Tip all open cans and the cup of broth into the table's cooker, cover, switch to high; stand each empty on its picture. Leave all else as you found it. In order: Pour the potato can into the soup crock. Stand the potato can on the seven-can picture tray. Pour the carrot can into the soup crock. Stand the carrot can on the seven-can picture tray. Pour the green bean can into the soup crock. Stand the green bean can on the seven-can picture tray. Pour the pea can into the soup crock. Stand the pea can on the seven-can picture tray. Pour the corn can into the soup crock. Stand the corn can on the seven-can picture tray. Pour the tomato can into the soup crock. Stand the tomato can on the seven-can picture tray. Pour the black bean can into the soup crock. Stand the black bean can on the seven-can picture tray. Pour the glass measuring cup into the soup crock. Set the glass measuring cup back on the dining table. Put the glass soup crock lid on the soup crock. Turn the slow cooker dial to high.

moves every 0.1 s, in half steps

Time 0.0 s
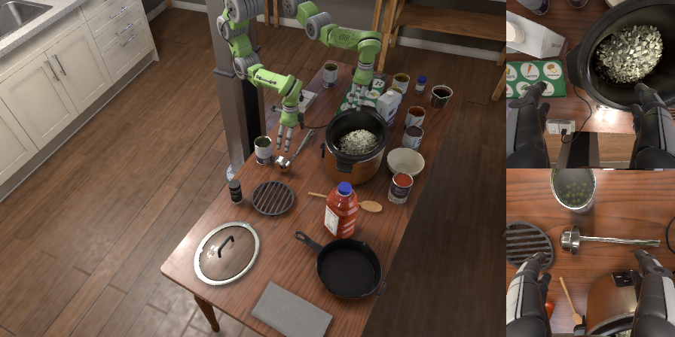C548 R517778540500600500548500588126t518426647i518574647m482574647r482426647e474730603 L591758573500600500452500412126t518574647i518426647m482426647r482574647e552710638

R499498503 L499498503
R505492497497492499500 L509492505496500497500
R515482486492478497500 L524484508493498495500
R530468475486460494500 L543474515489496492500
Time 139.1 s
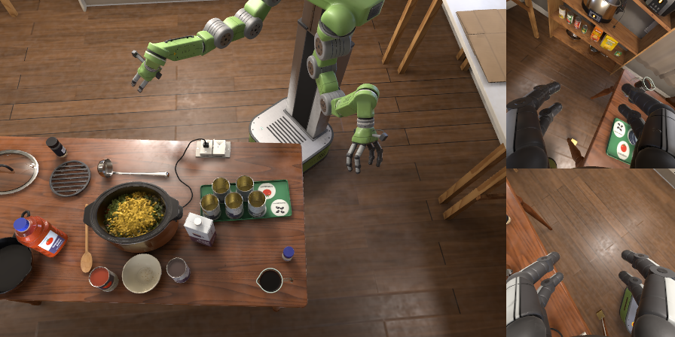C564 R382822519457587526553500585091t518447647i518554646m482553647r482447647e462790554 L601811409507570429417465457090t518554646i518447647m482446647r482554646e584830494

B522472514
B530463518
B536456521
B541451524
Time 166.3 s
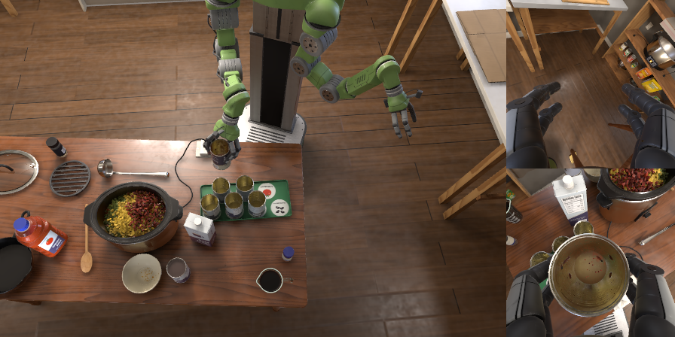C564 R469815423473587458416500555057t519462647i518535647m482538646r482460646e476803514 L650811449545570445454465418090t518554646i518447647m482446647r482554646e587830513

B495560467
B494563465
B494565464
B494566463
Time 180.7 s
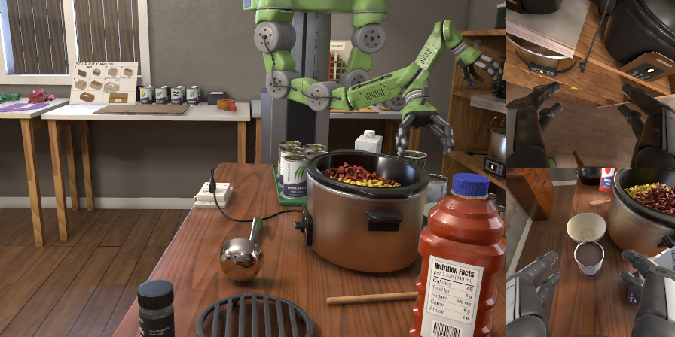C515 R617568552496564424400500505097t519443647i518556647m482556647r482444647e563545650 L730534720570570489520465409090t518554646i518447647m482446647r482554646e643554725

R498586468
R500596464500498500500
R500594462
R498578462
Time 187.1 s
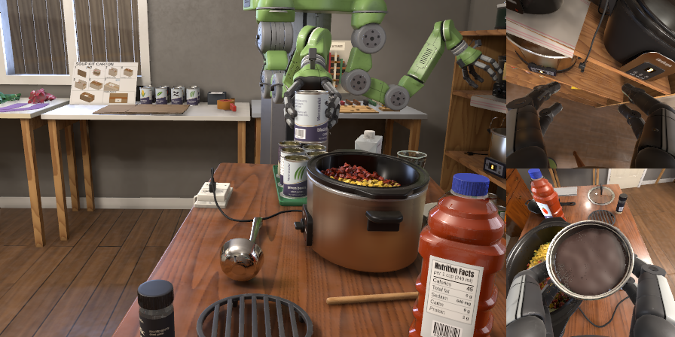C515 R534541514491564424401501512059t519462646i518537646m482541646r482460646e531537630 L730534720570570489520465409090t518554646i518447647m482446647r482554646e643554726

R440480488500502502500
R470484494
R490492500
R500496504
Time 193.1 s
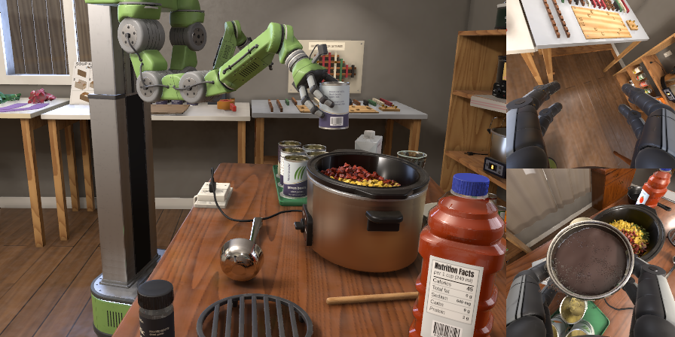C515 R555540546555564447431500427059t519463646i518537646m482541646r482460646e462535616 L508534831551570550586465462090t518554646i518447647m482446647r482554646e454554767

B495427529
B496429528
B496431528
B496434527
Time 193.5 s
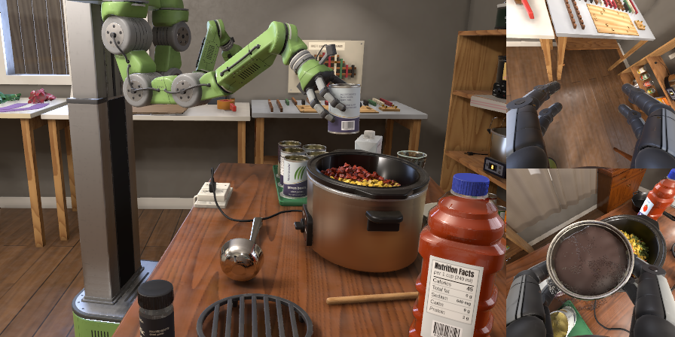C515 R559540530560565452437500422059t519463646i518537646m482541646r482460646e460535593 L489534811546570554589465469090t518554646i518447647m482446647r482554646e440554743

B495438525
B495442523
B496446522
B497451520
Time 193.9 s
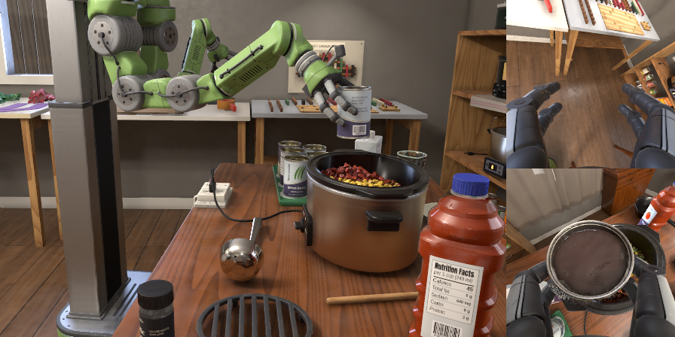C515 R562540518563564456443500418059t519463646i518537646m482541646r482460646e459535574 L474534794543570557590465475090t518554646i518447647m482446647r482554646e429554722

B497455518
B497461516
B497467513
B498474511
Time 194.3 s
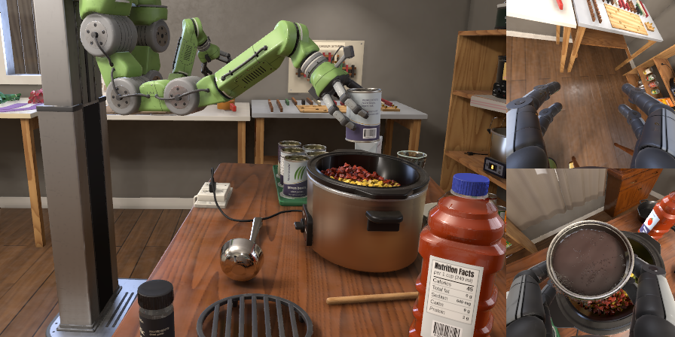C515 R565540510564565459446500416059t519463646i518537646m482541646r482460646e460535561 L465534781540570559591465479090t518554646i518447647m482446647r482554646e423554707

B498480508
B499486506
B499493503
hold
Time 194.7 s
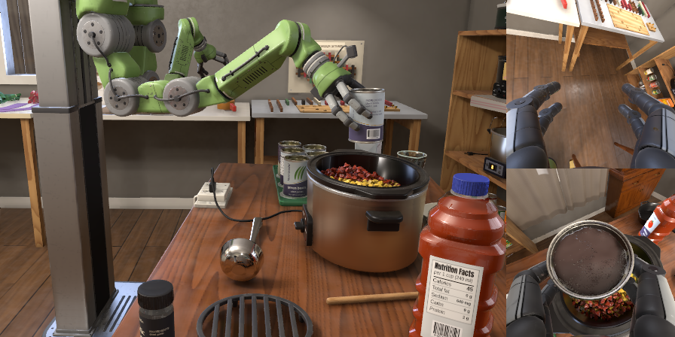C515 R566540508565565460447500415059t519463646i518537646m482541646r482460646e461535556 L462534778539570560592465480090t518554646i518447647m482446647r482554646e421554702

hold
hold
hold
hold
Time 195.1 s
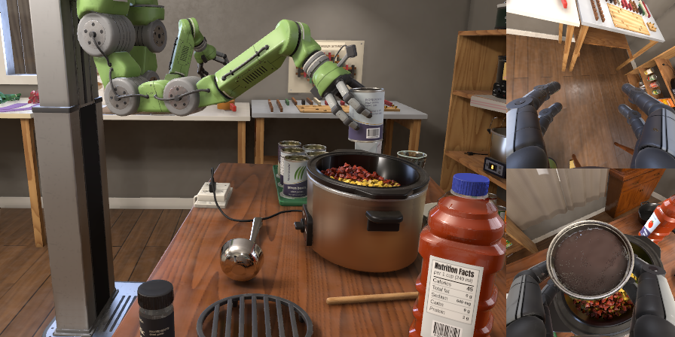C515 R566540509565564460447500415059t519463646i518537646m482541646r482460646e461535556 L462534779539570559592465480090t518554646i518447647m482446647r482554646e421554702

hold
hold
hold
hold
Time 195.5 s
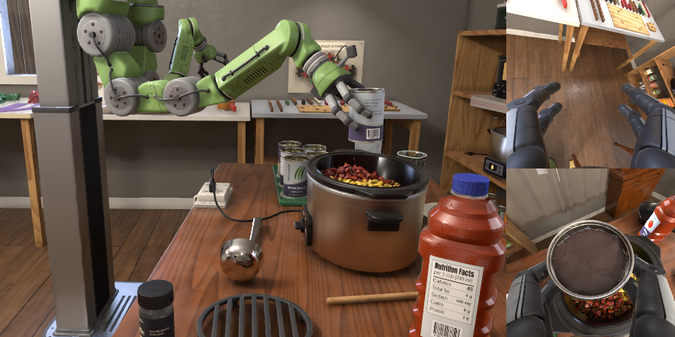C515 R566540509565564460447500415059t519463646i518537646m482541646r482460646e461535556 L462534778539570559592465480090t518554646i518447647m482446647r482554646e421554702

R492508492
R486522482
R480534476506506502500
R482532480514512502500
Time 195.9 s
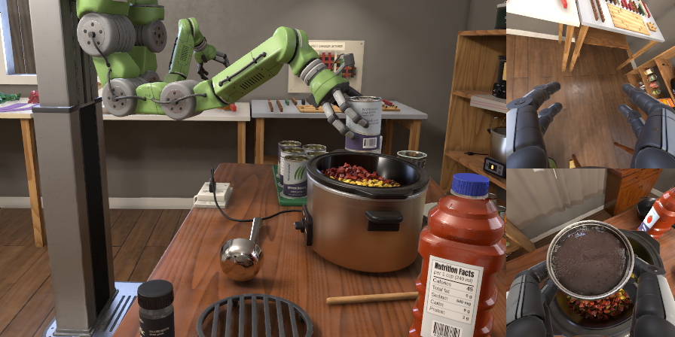C515 R564545505563566460445502416059t519463646i518537646m482541646r482460646e459537555 L462534778539570559592465480090t518554646i518447647m482446647r482554646e421554702

R494516498528522504500
R506500518540532504500
R516486528544540502500
R518490528544542500500
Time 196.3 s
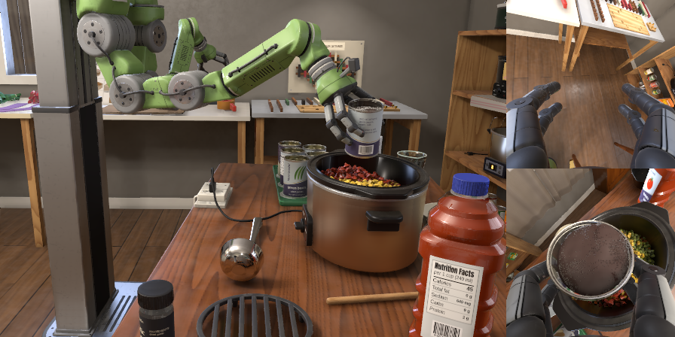C515 R566547508554577466427521435059t519463646i518537646m482541646r482460646e464531553 L462534778539570559592465480090t518554646i518447647m482446647r482554646e421554702

R522490524540544498500
R524492520536544496500
R528494514532544492500
R528494510528542490500
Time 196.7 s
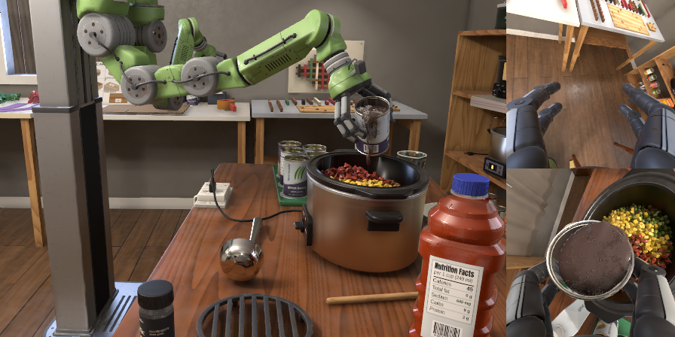C515 R572547512547583470413537468059t519463646i518537646m482541646r482460646e473522553 L462534778539570559592465480090t518554646i518447647m482446647r482554646e421554702

R530494506526542488500
R530494502524540486500
R528496498522540486500
R526496496520538484500t500517496i500473493m500472494r500527494
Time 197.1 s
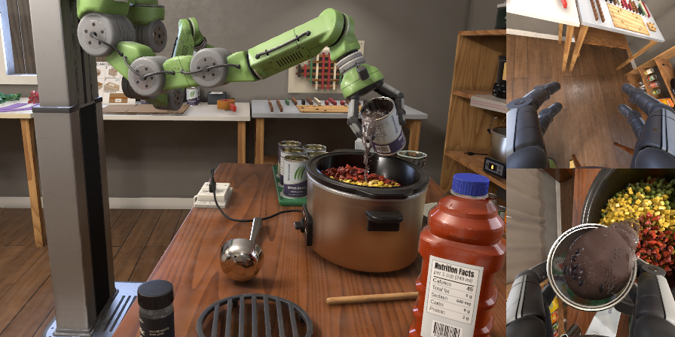C515 R578547512545584471412548501056t519465646i518537647m482541646r482461646e478517552 L462534778539570559592465480090t518554646i518447647m482446647r482554646e421554702

R526494492518538482500
R526496490518536482500
R526496488518536480500
R524498484518536478500
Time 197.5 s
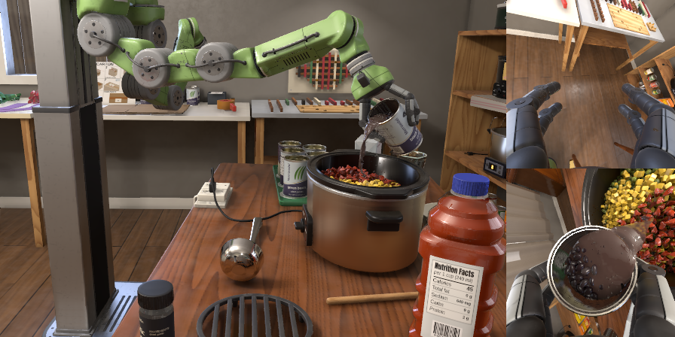C515 R585547510548582470423556530055t519465646i518537646m482541646r482461646e482513551 L462534778539570559592465480090t518554646i518447647m482446647r482554646e420554702

R522500482516536476500
R522500480514534474500
R520502480514532472500
R516502480514532470500
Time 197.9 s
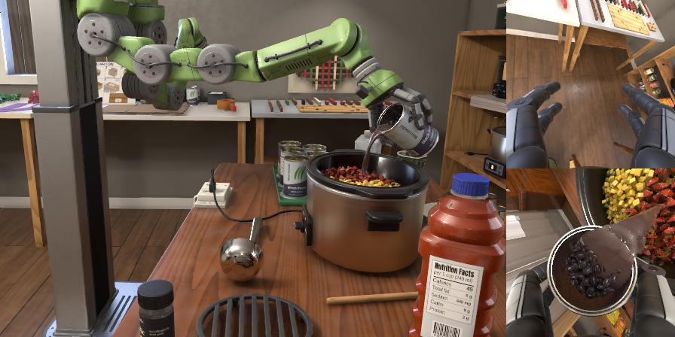C515 R590547505555576466444564553055t519465646i518537646m482541646r482461646e483514550 L462534778539570559592465480090t518554646i518447647m482446647r482554646e420554702

R512504478512530468500
R510504478510528466500
R506504480510524464500
R502504482510522462500
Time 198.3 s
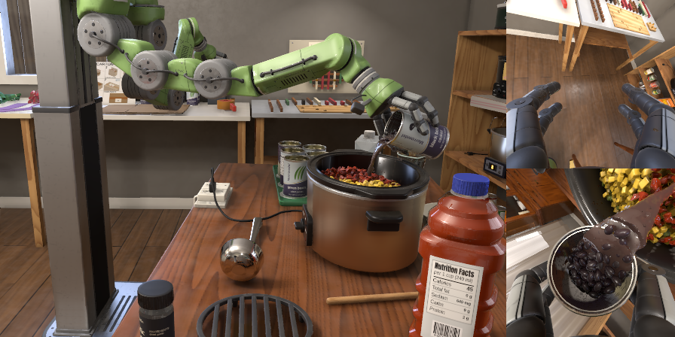C515 R593549501565565460472569566055t519465646i518537646m482541646r482461646e481523550 L462534778539570559592465480090t518554646i518447647m482446647r482554646e421554702

R496502482508520460500
R492498482506520458500
R488494484504516458500
R486488486504514456500
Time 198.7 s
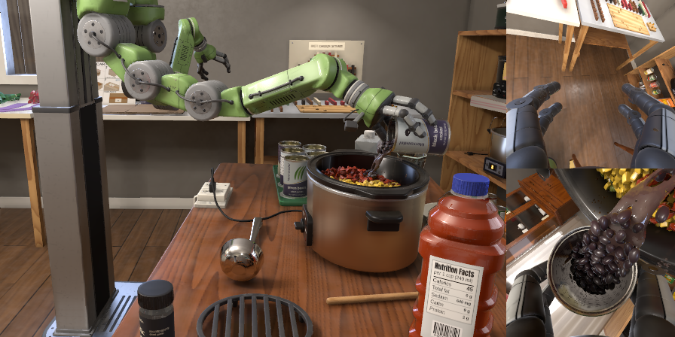C515 R592548498574549454498570571055t519465646i518537646m482541646r482461646e475537551 L462534778539570559592465480090t518554646i518447647m482446647r482554646e421554702

R480486488504512454500
R476482490504510452500
R474482492502508452500
R474482494500508452500
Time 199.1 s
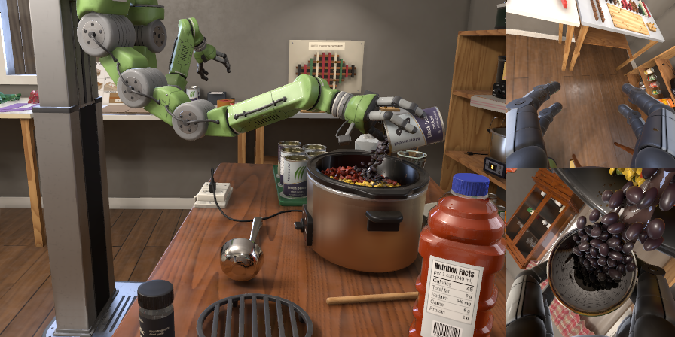C515 R588544495583520448529563572055t519465646i518537646m482541646r482461646e466550553 L462534778539570559592465480090t518554646i518447647m482446647r482554646e421554702

R476488498500504458500
R480492500500502466500
R486494500500500478500
hold
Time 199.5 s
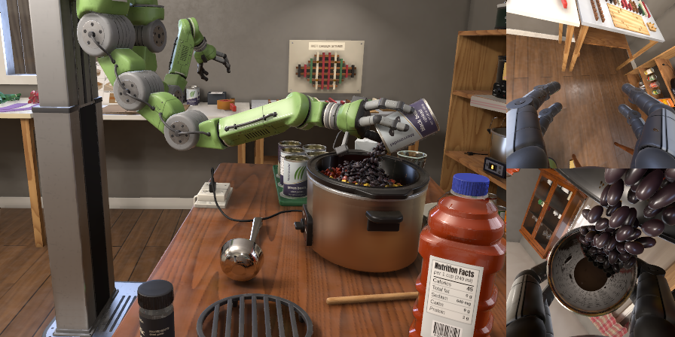C515 R585542495585503447542556572055t519465646i518537646m482541646r482461646e461557554 L462534779539570559592465480090t518554646i518447647m482446647r482554646e421554702

hold
hold
hold
hold
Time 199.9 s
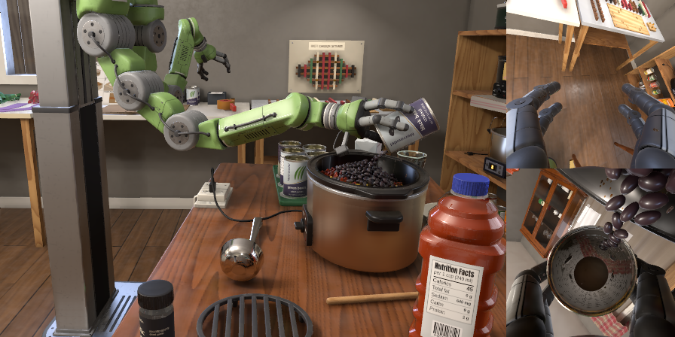C515 R585542495585503447542556572055t519465646i518537646m482541646r482461646e461557554 L462534779539570559592465480090t518554646i518447647m482446647r482554646e421554702

hold
R498500498
hold
hold
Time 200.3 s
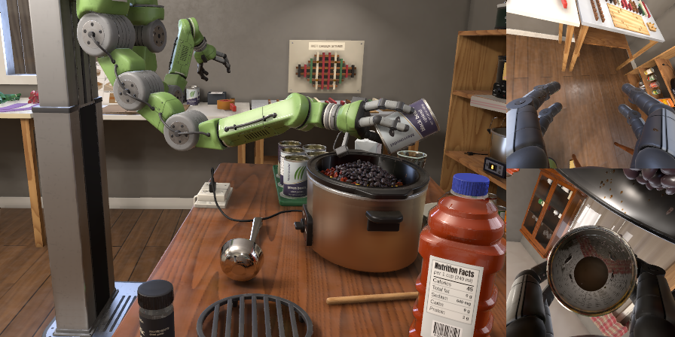C515 R585543495585503447542556572055t519465646i518537646m482541646r482461646e461557554 L462534779539570559592465480090t518554646i518447647m482446647r482554646e421554702

R498498500
hold
hold
hold
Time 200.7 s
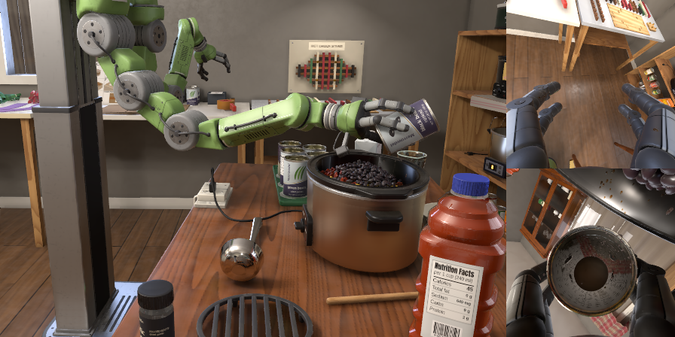C515 R585543495585503447542556572055t519465646i518537646m482541646r482461646e461557554 L462534779539570559592465480090t518554646i518447647m482446647r482554646e421554702

R506500500500500516500
R516504502498500534500
R526510506498496554500
R532522510497490566500
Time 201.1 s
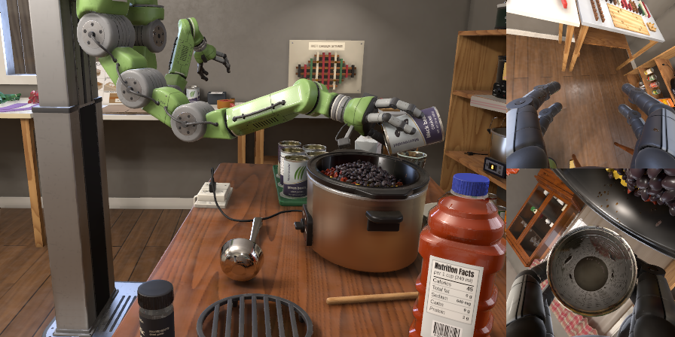C515 R589545495582525448525566571055t519465646i518536646m482541646r482461646e466551553 L462534779539570559592465480090t518554646i518447647m482446647r482554646e421554702

R530516518495482572500
R522514524491478576500
R508500530487472574500
R496490534485464570500
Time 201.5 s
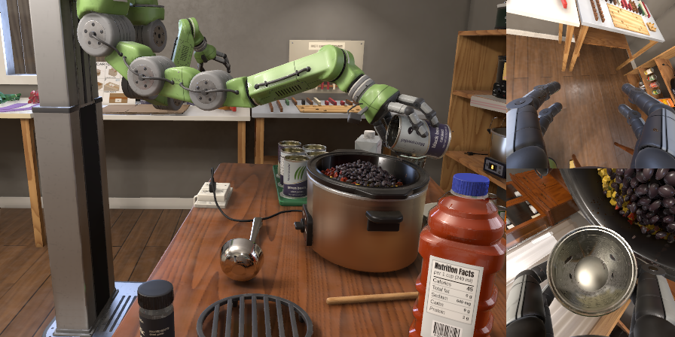C515 R593549501567561458477571566055t519465646i518536646m482541646r482461646e478530551 L462534779539570559592465480090t518554646i518447647m482446647r482554646e421554702

R482484538481456566500
R472482538480452560500
R462480538478448550500
R454472538476450542500
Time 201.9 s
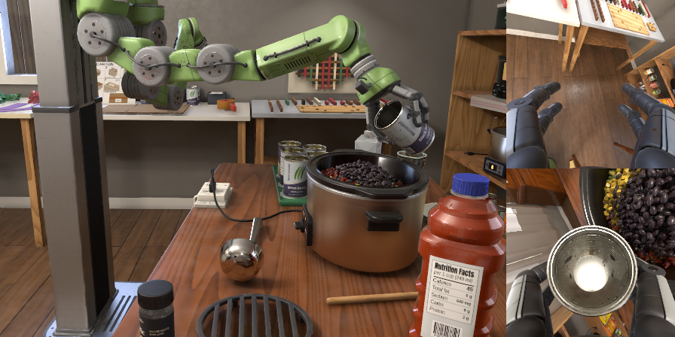C515 R587546509552579468431561539055t519465646i518536646m482541646r482461646e483514551 L462534779539570559592465480090t518554646i518447647m482446647r482554646e421554702

R436468549478460534500
R421462565480470528500
R411472575478474526500
R409484577474474526500
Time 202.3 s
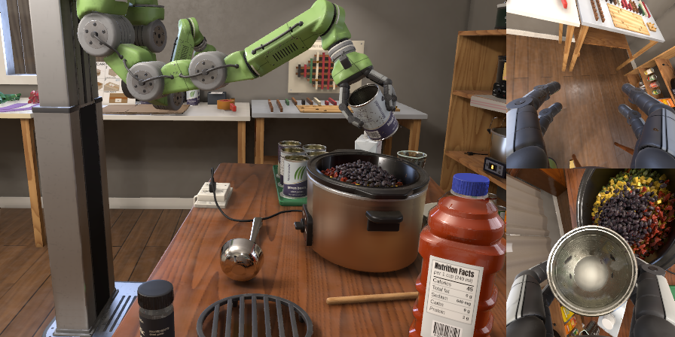C515 R571540522544583466414550513055t519465646i518536646m482541646r482461646e477519558 L462534779539570559592465480090t518554646i518447647m482446647r482554646e421554702

R409498577472472526500
R411504575470472528500
R413508573466470526500
R415510573464470524500
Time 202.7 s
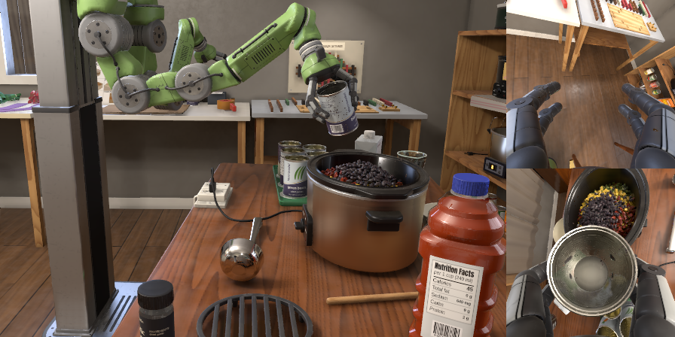C515 R556540536538582457408537488055t519465646i518536646m482541646r482461646e465527569 L462534779539570559592465480090t518554646i518447647m482446647r482554646e421554702

R413516571464468522500
R413518571464468520500e420534545
R411522573462468518500e412542541
R411522573464470514500
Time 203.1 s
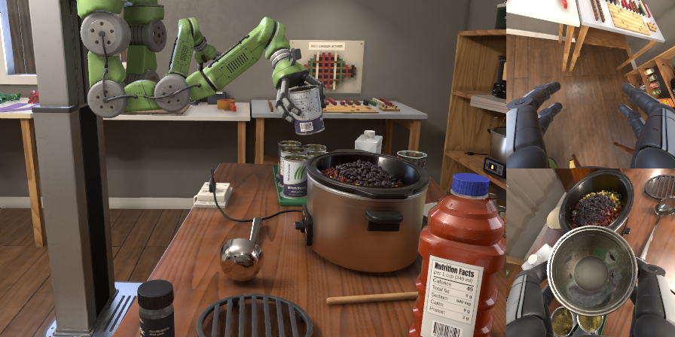C515 R536544554540573445412515456055t519465646i518536646m482541646r482461646e448536579 L462534779539570559592465481090t518554646i518447647m482446647r482554646e421554702

R407530573466470512500
R407532573470472508500
R409540569478474506500
R417546563486478504500
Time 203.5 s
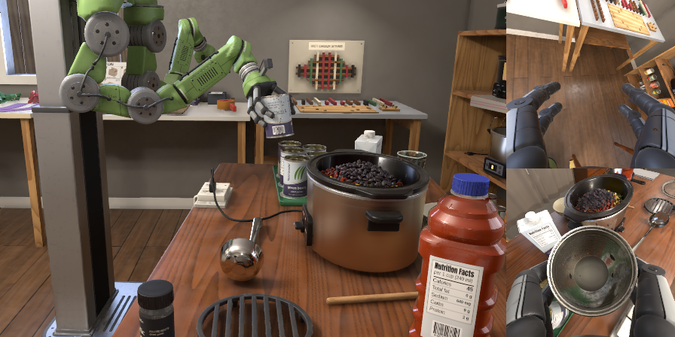C515 R519551569549565441422501437055t519465646i518536646m482541646r482461646e427545582 L462534779539570559592465480090t518554646i518447647m482446647r482554646e421554702

R440548546494484502500
R462546528498490500500
R480530510
hold
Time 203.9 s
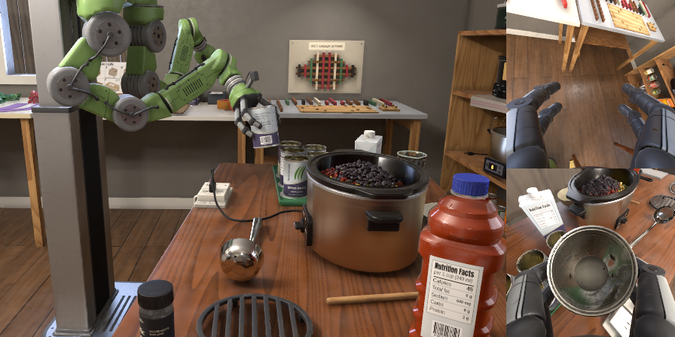C515 R512559575552564443426500432055t519465646i518536646m482541646r482461646e416550579 L462534779539570559592465480090t518554646i518447647m482446647r482554646e421554702

hold
hold
R498498498
hold
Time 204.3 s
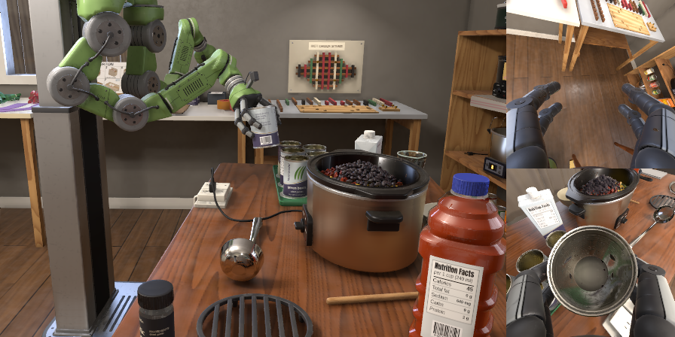C515 R512559575552564443426500432055t519465646i518536646m482541646r482461646e416550579 L462534779539570559592465480090t518554646i518447647m482446647r482554646e421554702

hold
B500504497
B500510491
B499518484
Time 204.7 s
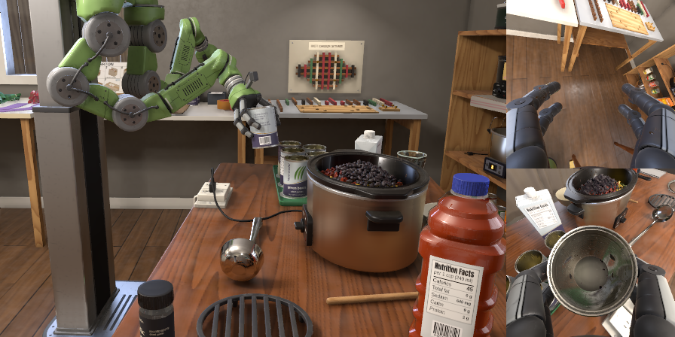C515 R511559575551564443425500434055t519465646i518536646m482541646r482461646e416550581 L465534779540570559591465479090t518554646i518447647m482446647r482554646e422554703

B499526477
B499533471
B499540465
B499546459
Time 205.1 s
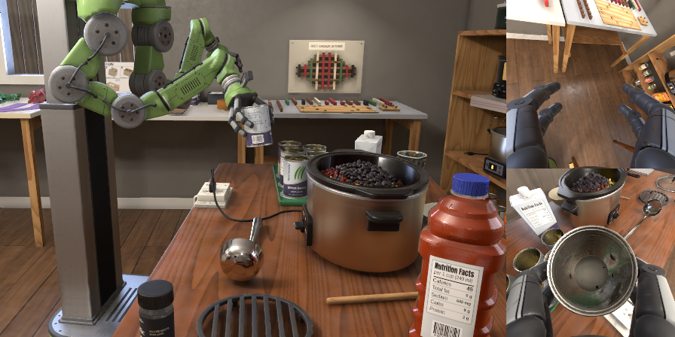C515 R507559578547564439421500439055t519465646i518536646m482541646r482461646e412550591 L476534785544570556590465472090t518554646i518447647m482446647r482554646e428554713

B499552454
B500556450
B500560447
B500563444
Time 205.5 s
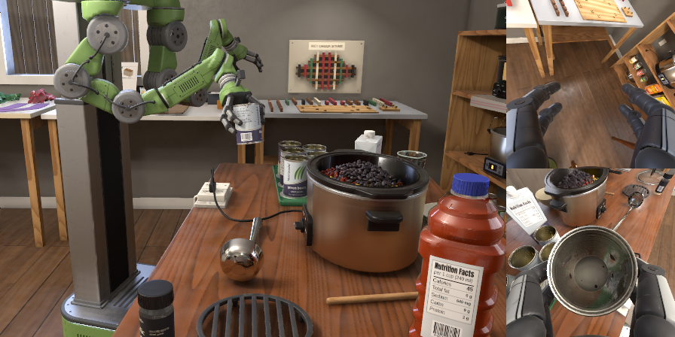C515 R500558585536564432412500453055t519465646i518536646m482541646r482461646e409550611 L502534795553570548584465458090t518554646i518447647m482446647r482554646e441554729

B500565442
B500567440
B500567440
B500567440
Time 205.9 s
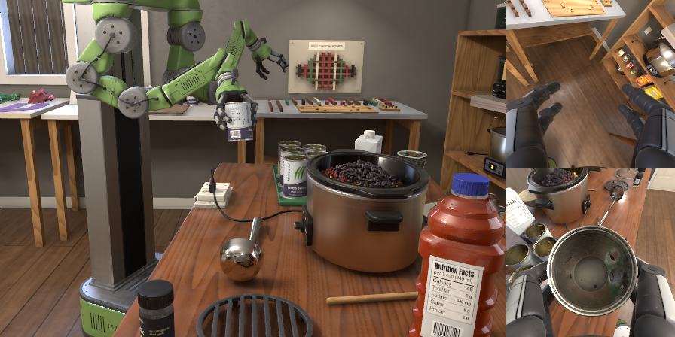C515 R493558594524564427405500468055t519465646i518536646m482541646r482461646e408550635 L531534801560570538576465445090t518554646i518447647m482446647r482554646e459554746

B500566441
B500564443
B500561446
B500557450
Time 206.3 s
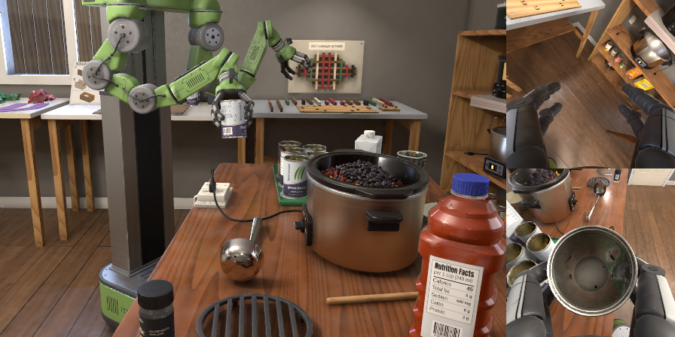C515 R489558604512564424401500484055t519465646i518536646m482541646r482461646e411550657 L559535802565570528566465433090t518554646i518447647m482446647r482554646e479554758

B499552454
B499546458
B499540464
B499534470
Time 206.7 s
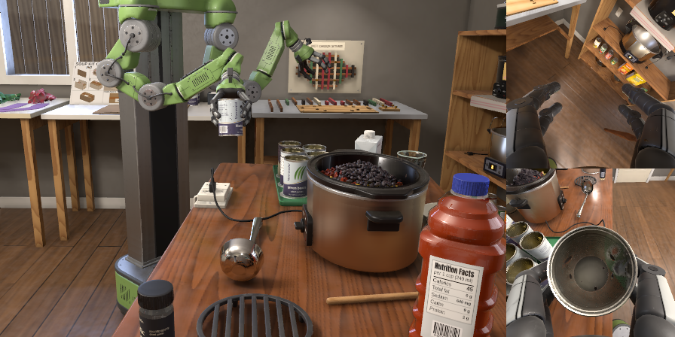C515 R486558611504564423400500495055t519465646i518536646m482541646r482461646e415550674 L579534799568570520558465426090t518554646i518447647m482446647r482554646e496554766

B499527476
B499520482
B500512489
hold
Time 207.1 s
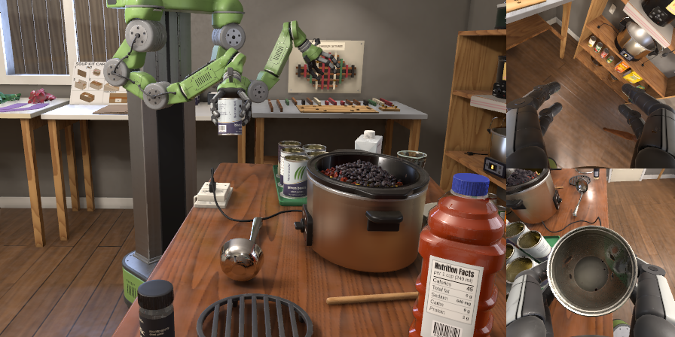C515 R486558614500564423400500500055t519465646i518536646m482541646r482461646e418550681 L586535798569570517555465424090t518554646i518447647m482446647r482554646e503554768

B501505497
B503511495
B506520491
B509528487
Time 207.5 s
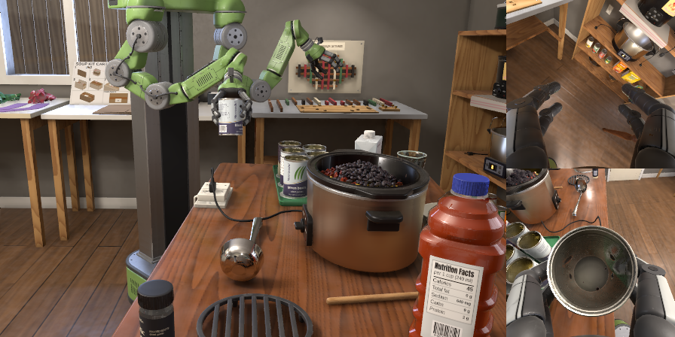C515 R486559614499564423400501501055t519465646i518536646m482541646r482461646e421550683 L589533796570570517553465423090t518554646i518447647m482446647r482554646e508554770

B511535483
B513542480
B515547478
B516552475
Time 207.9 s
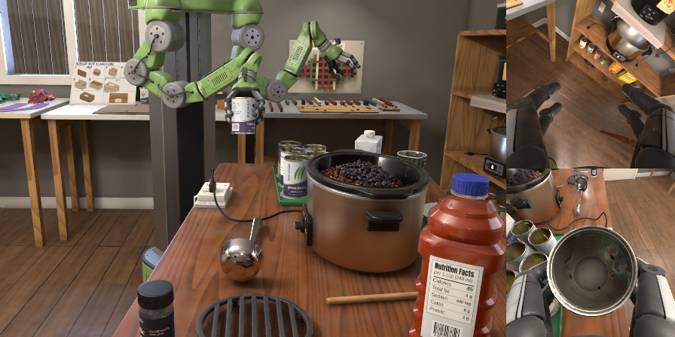C515 R497558620494564423400500507055t519465646i518536646m482541646r482461646e433550692 L612534796570570512548465420090t518554646i518447647m482446647r482554646e525554773

B518557472
B519560470
B521563469
B521565469
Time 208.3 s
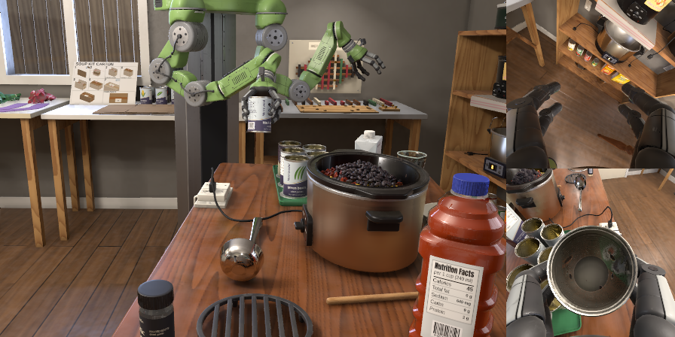C515 R511558627488564424401500516055t519465646i518536646m482541646r482461646e452550703 L640534792571570506541465416090t518554646i518447647m482446647r482554646e550554777

B522567468
B522567468
B522566468
B521564469
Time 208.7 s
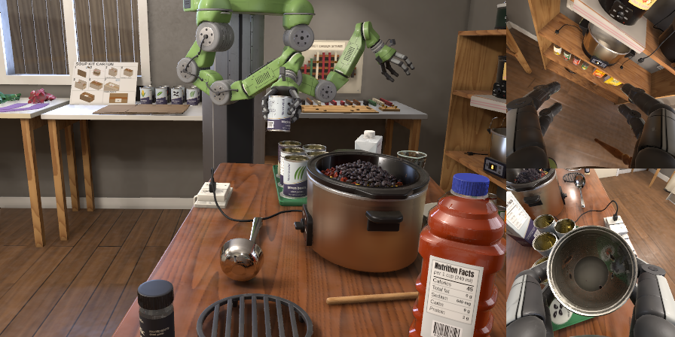C515 R526558632481564425403500525055t519465646i518536646m482541646r482461646e475550714 L670534785571570499534465412090t518554646i518447647m482446647r482554646e579554778

B520562470
B518558472
B517554474
B516548476
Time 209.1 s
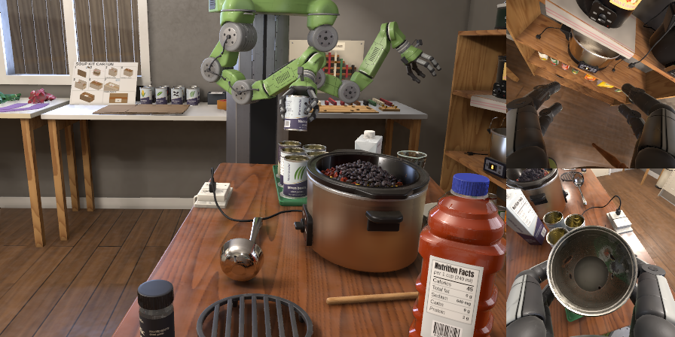C515 R540558636475564427405500533055t519465646i518536646m482541646r482461646e496550722 L696535777571570494527465410090t518554646i518447647m482446647r482554646e605554777

B514543479
B511537482
B509530486
B507522489
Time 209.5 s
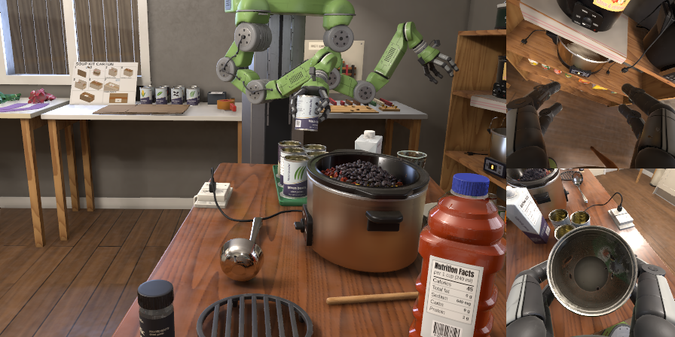C515 R549558638471564429407500537055t519465646i518536646m482541646r482461646e510550726 L711535771570570490522465409090t518554646i518447647m482446647r482554646e621554775

B505515493
hold
hold
hold
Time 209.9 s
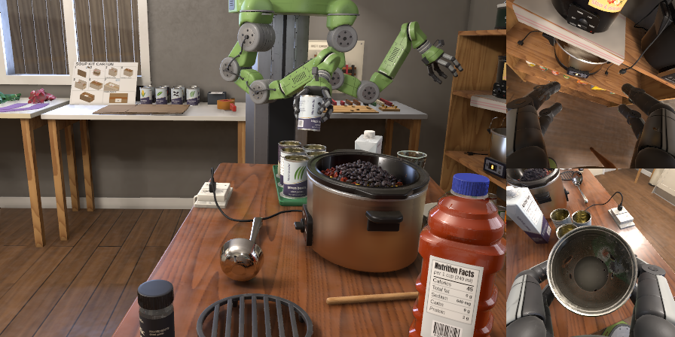C515 R550559638471564429407500538055t519465646i518536646m482541646r482461646e513550727 L713534770570570490521465409090t518554646i518447647m482446647r482554646e625554775

hold
hold
hold
hold
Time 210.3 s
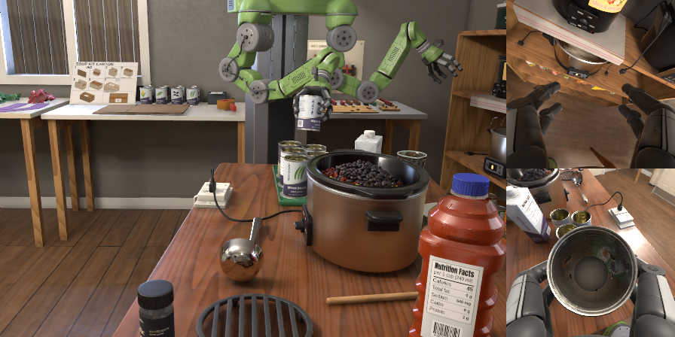C515 R550559638471564429407500538055t519465646i518536646m482541646r482461646e513550727 L713534770570570490521465409090t518554646i518447647m482446647r482554646e626554775

hold
hold
hold
hold
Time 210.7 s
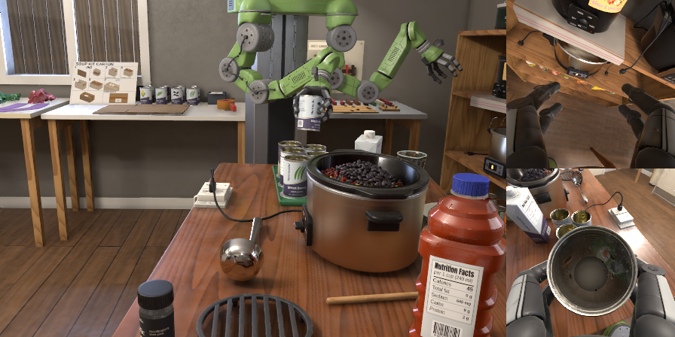C515 R550559638471564429407500538055t519465646i518536646m482541646r482461646e513550727 L713534770570570490521465409090t518554646i518447647m482446647r482554646e626554775

hold
hold
hold
hold
